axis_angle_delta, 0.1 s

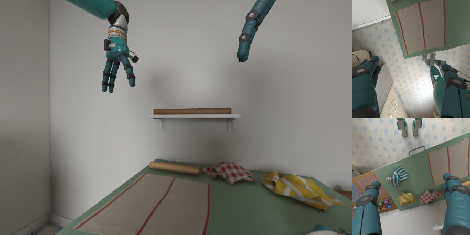R 436 1 1239, 1 0 -100, 0 100 0, 126, tips 0 -75 146, 12 74 147, -12 74 147. L 398 440 1223, 2 0 -100, 1 -100 0, 126, tips 0 75 145, 12 -74 147, -12 -74 147. Base. Head 35 0. Camera 182 51 1115, 82 57 0, 57 -82 0

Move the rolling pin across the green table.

right position: 0.4 0.0 -0.4; rotation: 0.07 0.96 -0.26 0.2
left position: 0.3 0.1 -0.3; rotation: 0.17 0.94 0.29 0.7
base: 0.0 0.0 0.0
